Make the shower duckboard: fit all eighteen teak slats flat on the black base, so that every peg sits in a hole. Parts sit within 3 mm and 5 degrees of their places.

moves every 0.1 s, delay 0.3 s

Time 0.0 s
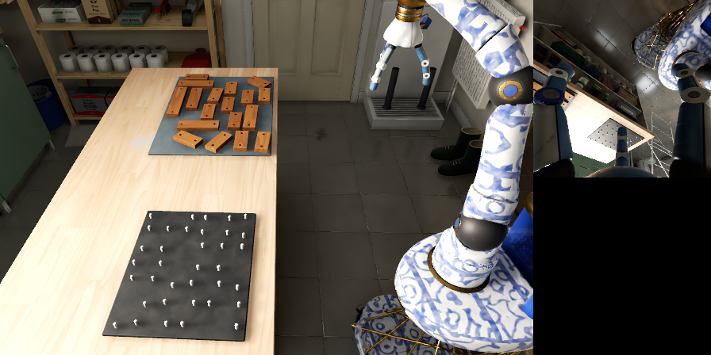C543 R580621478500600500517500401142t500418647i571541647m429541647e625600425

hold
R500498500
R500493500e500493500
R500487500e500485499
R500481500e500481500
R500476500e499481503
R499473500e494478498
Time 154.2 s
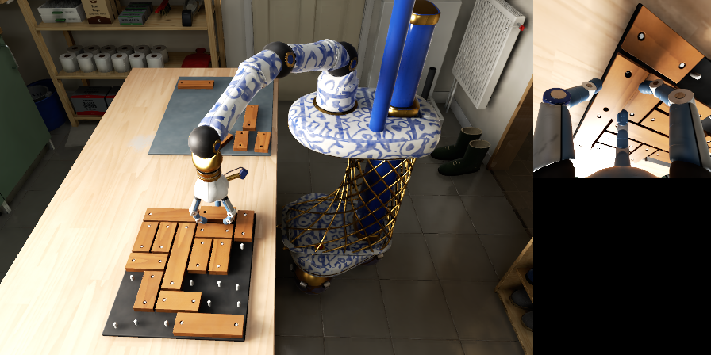C543 R461694421500600500496500400056t500460647i530518646m471518646e503614488

R500500500t500506499i501497500m500496500
R500501500t500502500i500499500m500499500
Rt500499500i501500500m499500500
Rt500499500i501501500m499501500
Rt500499500i503501500m498501500
R500499500t500498500i503502500m497501500
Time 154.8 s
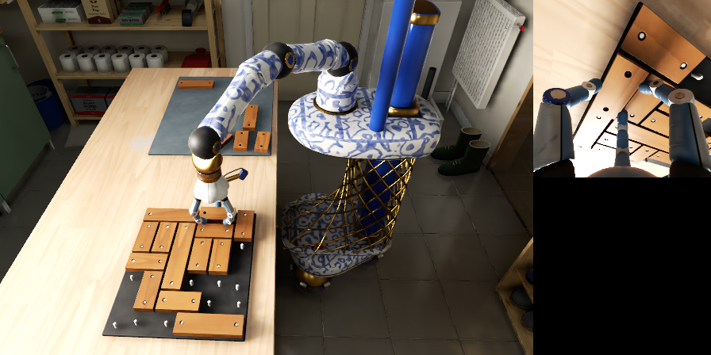C543 R461695421500600500496500400057t500460647i530518646m471518646e503615488

R500492500t500495499i508505500m492504500
R500484503t500492499i511506500m490505500
R497483515t500496500i509505501
R494486529
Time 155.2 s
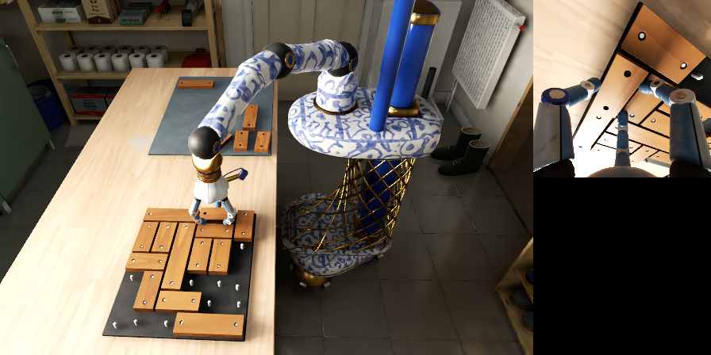C543 R461695421500600500496500400061t500457647i531518646m469519646e503615488

R491491542
R489497550500500499500i501500500m498500501
R488499555
R488499554
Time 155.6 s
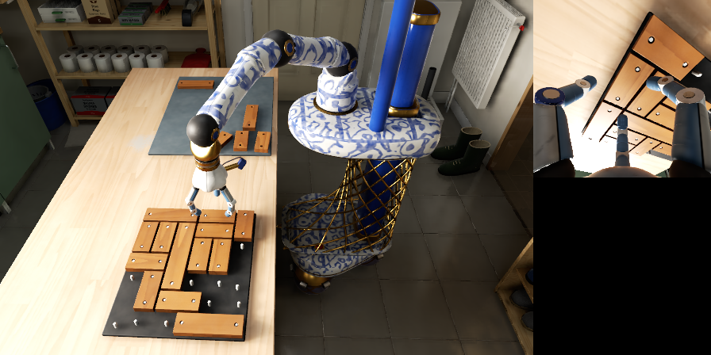C543 R460689425500600500496500400078t500451647i540524646m461524646e502606494

R489500555501499500500
R489500555
R488499555
R488499554
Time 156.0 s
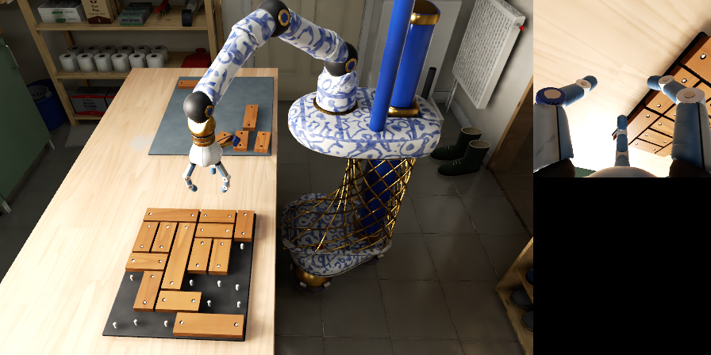C543 R455688450500600499496499400080t500452647i542524647m458524647e500592510

R489500554
R489500554
R488499554
R488500555
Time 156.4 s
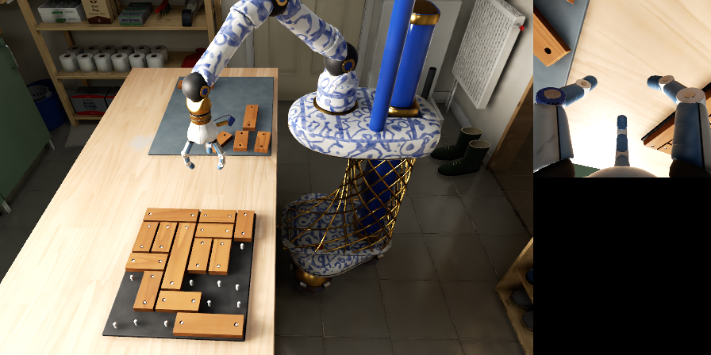C543 R449688474500600500497500400081t500452647i542524647m458524647e500584524

R489500554
R489500554501499499500
R489500555
R488499554500500500500
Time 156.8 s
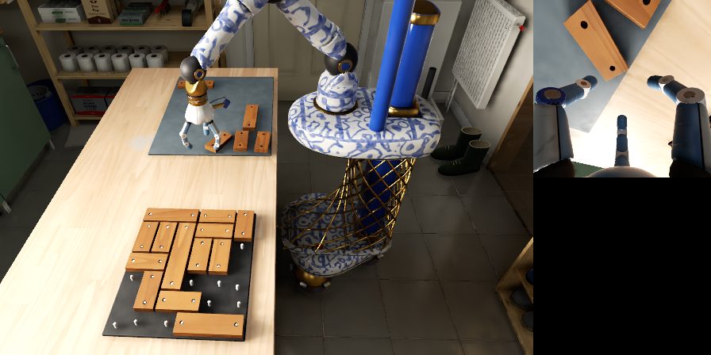C543 R444688498500600500497500400081t500452647i542524647m458524647e501580536

R488499554
R489500554
R489500554
R489500554501499500500
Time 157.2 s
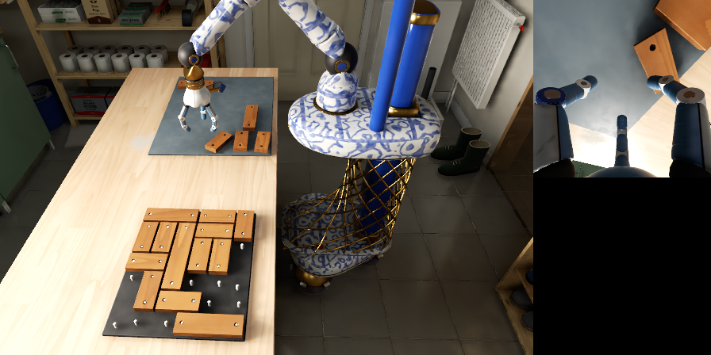C543 R439688522500600500498500400081t500452647i542524647m458524647e501579548

R489500555
R488500554
R488500554
R489500554
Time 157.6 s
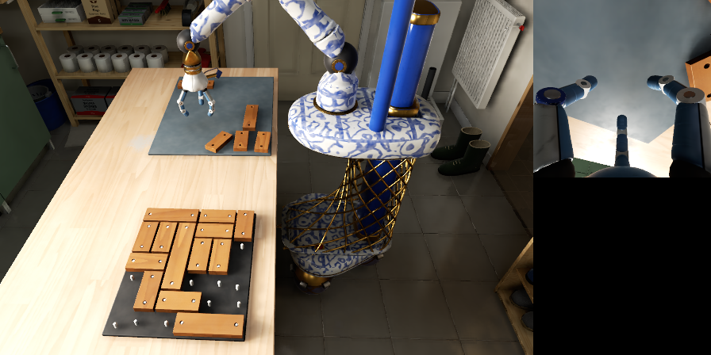C543 R434688546500600500498500400081t500452647i542524647m458524647e501581559

R489500554
R489499554
R489500555
R489501552
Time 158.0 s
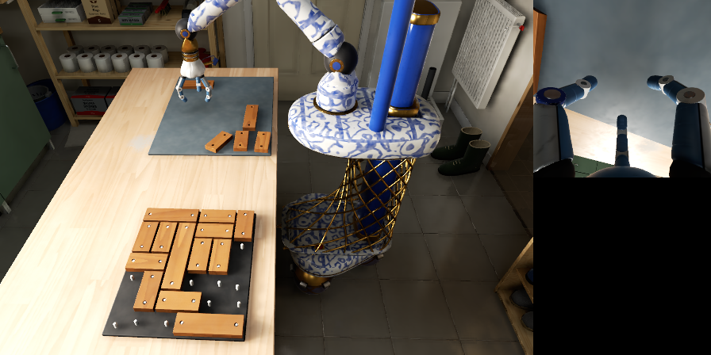C543 R428688571500600500499500400081t500452647i542524647m458524647e499585569

R490503547
R492506538
R494507526
R497506514500499500500
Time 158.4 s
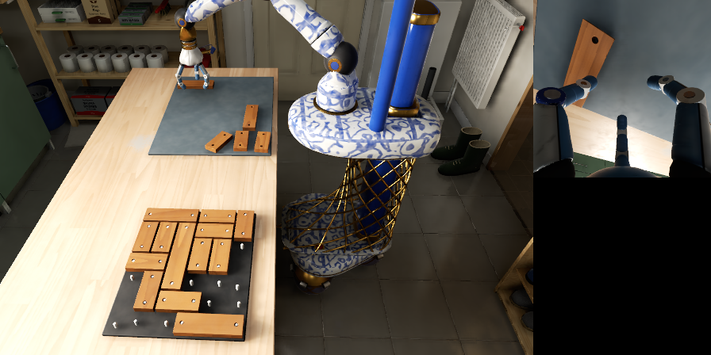C543 R424688592500600500499500400081t500452647i542524647m458524647e496594580

R499503506
R500501502
R500500500501500501500
hold
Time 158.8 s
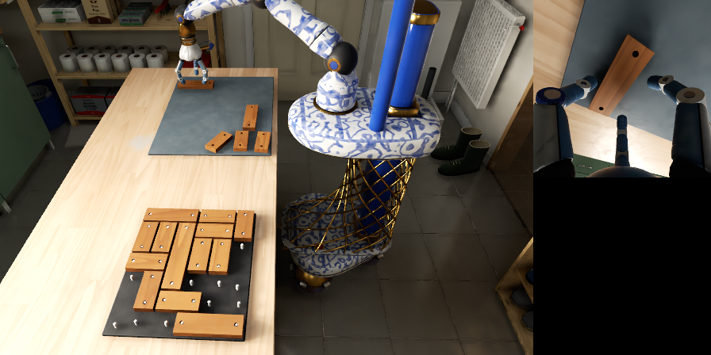C543 R420690607501600499499499400081t500452647i542524647m458524647e494602585

R500499500
hold
hold
R499505498500501500500t500506500i495497500m505497500
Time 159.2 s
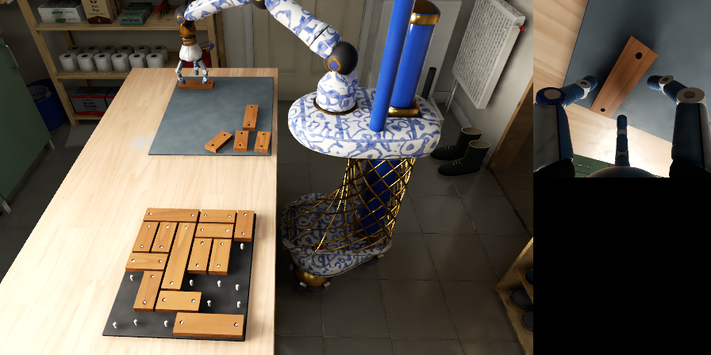C543 R420691607500600500499500400081t500452647i542524647m458524647e494602585

R497511497500502500500t500511500i490494500m510495500
R498514498t500503499i496498499m504498499
R500514499t500506499i492495499m508495499
R500509500t500504500i498498500m503498500
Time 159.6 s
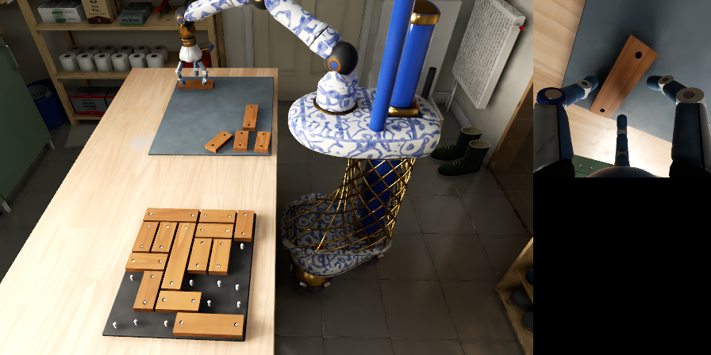C543 R420692607500600500498500400076t500455647i540523647m460523647e494602585

R500503500t500503500i498499500m503498500
Rt500505499i495497499m505497499
hold
Rt500507499i494495499m506495499
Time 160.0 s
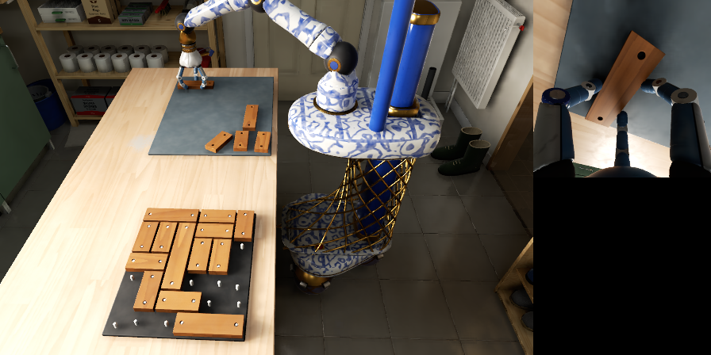C543 R419697607500600500498500400062t500460647i533520646m467519647e492605585

R500498500t500507499
R500488500t500508499m503495499
R500477498500501500500t500507498i498496499
R500477488500507500500
R499483476500513500500
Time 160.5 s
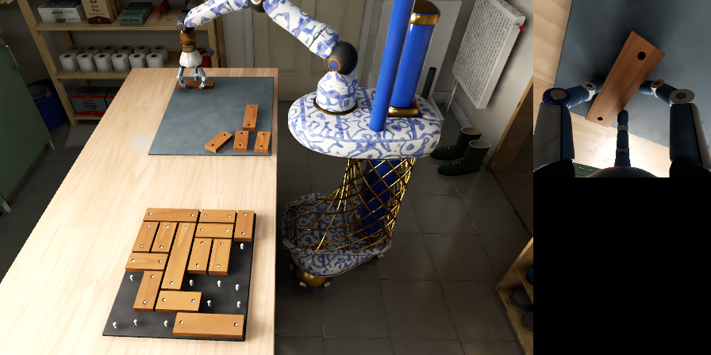C543 R419697606500600500498500400057t500461647i530519646m470519646e492604585

R497491465500516500500t500507499i499495499m501495499
R497497458500518500500
R498499455499518500500
R498500454499519500500i496497499m504497499
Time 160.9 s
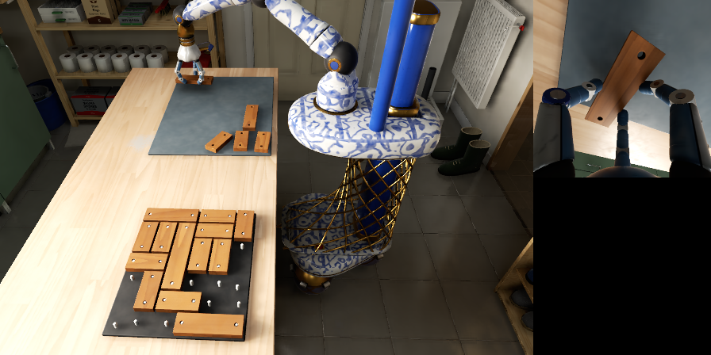C543 R419688601500600500487500401057t500461646i529519646m471518646e494599581

R497500454500519500500
R497499454500518499500
R498499455499518500500
R498500455499519500500
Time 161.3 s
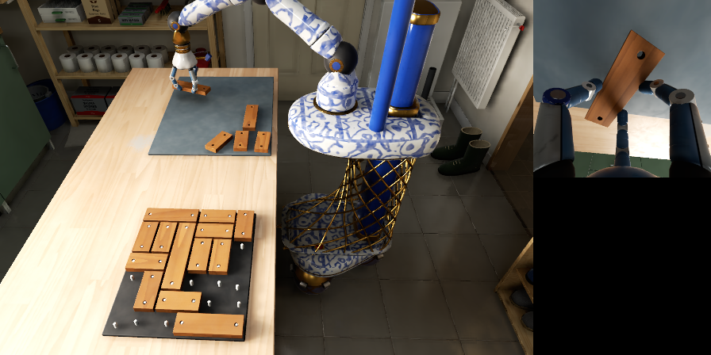C543 R418688582499600500460500408057t500460647i530518646m471518646e493593571

R498500455500518500500i498495499m502495499
R497499454500518500500
R497499454499519500500
R498499454499519500500
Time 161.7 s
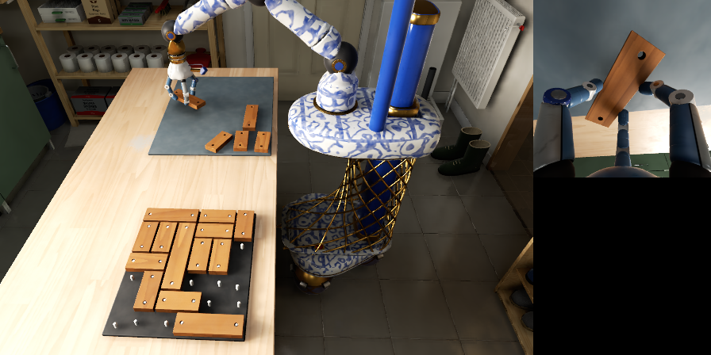C543 R417688561500600500435500424056t500461647i528519646m472519646e491591560

R498500455500518500500
R498500455500518500500
R497499454500519500500
R498499454499519500500
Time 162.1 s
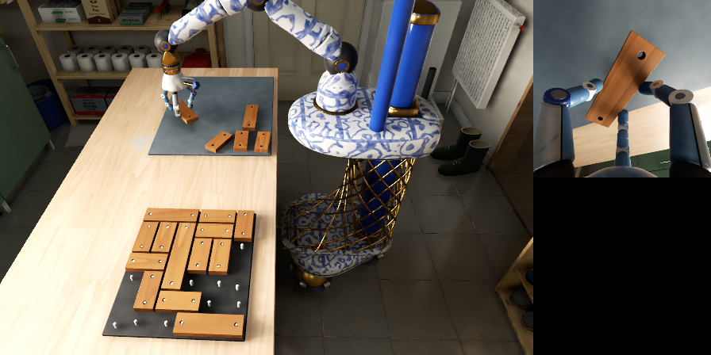C543 R416688541500600500416500445056t500461647i528519646m472519646e490591548

R498500455499518501500
R498500456500518501500
R498501461500517500500
R498502467499515500500
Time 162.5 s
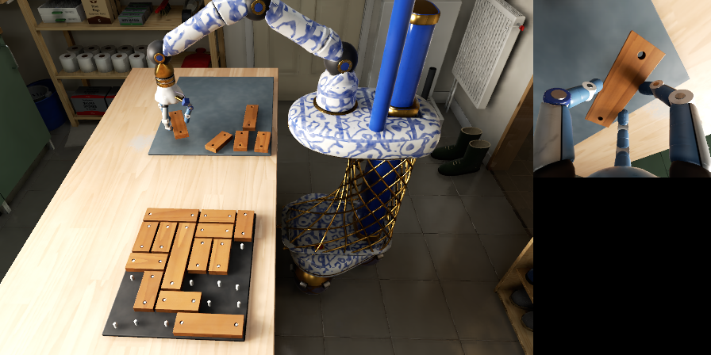C543 R415688521501600500404501472056t500461647i528519646m472519646e489594537

R499503478499511500500
R500503487500507500500
hold
R499500499i499495499m501495499
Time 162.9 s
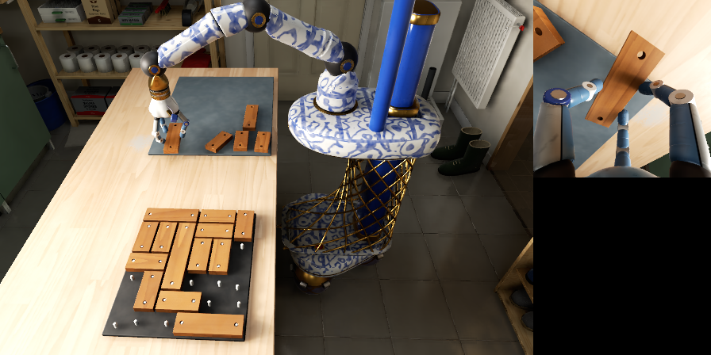C543 R415688503500600500400500497056t500461647i528519646m472519646e488599527

Ri498496499m502496499
hold
hold
B500502500
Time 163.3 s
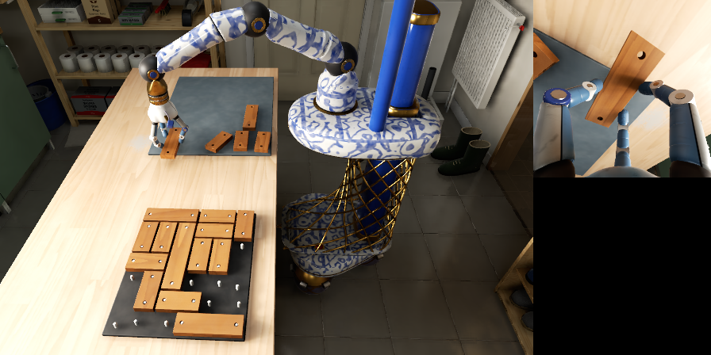C543 R415689500500600500400500504056t500461647i528519646m472519646e488600524

B500506500
B500511500
B500516500
B500520500
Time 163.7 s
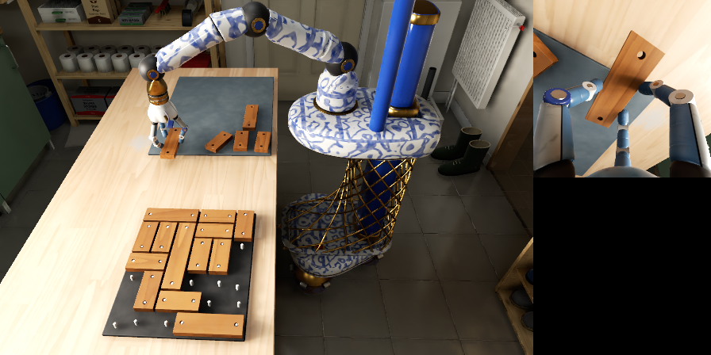C543 R414689500500600500400500503055t500461647i528518646m472519646e488600524

B500524500
B500529500
B500532500
B501536500
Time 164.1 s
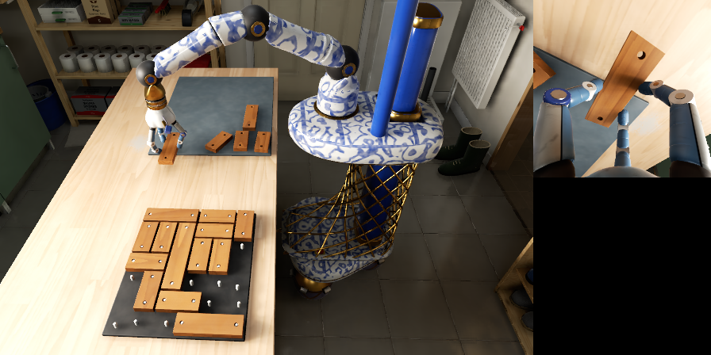C543 R414689492500600500400500503055t500461647i528518646m472519646e487600517

B501540500
B500542500
B500545500
B500547500
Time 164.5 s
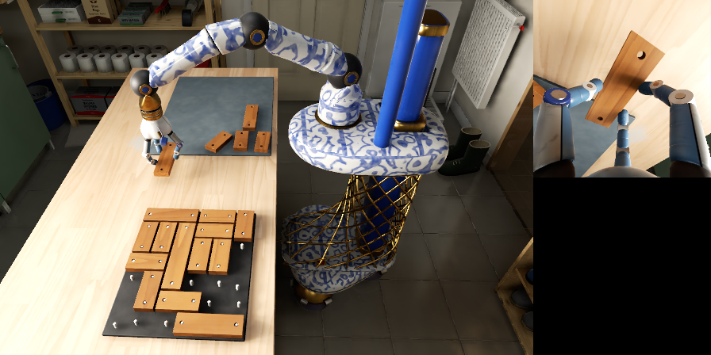C543 R414689477500600500400500503055t500461647i528518646m472519646e487600503

B500550500
B500553500
B500554500
B501553500
